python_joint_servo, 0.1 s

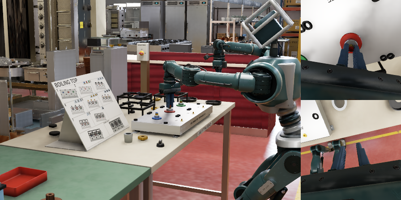R joints 140 71 -124 110 -72 98 36, 384 -362 1009, -1 -1 -100, 0 -100 1, 27. L joints 93 4 -89 58 -88 92 -159, 552 -1 912, 0 0 -100, 55 84 0, 12. Torso joints 315. Base. Camera -252 2116 1362, 39 -90 -18, -92 -40 0
right.servo_j([2.440, 1.239, -2.170, 1.921, -1.254, 1.718, 0.625])
right.gripper.move(0.027)
left.servo_j([1.622, 0.071, -1.554, 1.014, -1.536, 1.610, -2.775])
left.gripper.move(0.012)
torso.move(0.315)
base.move(0.000, 0.000, 0.000)

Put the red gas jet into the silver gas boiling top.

left.servo_j([1.619, 0.072, -1.553, 1.018, -1.537, 1.611, -2.966])
left.gripper.move(0.008)
